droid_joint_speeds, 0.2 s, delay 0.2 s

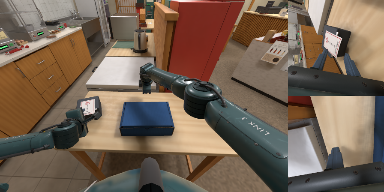R joints 81 -13 -99 21 -99 60 -54, 676 16 75, 37 3 -93, -93 -4 -37, 0. L joints 43 68 -75 134 0 -83 6, 440 308 106, 78 30 -55, -52 -20 -83, 46. Torso joints 401. Base. Camera 113 4 534, 75 3 -66, 4 -100 0

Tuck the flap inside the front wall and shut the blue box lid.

[0.15, 0.59, -0.20, 1.32, -0.22, 0.07, 0.84, 1.00, -0.01, 0.02, 0.00, 0.00, 0.00, 0.02, 0.01, 0.58, 0.000, 0.000, 0.000, 0.00]
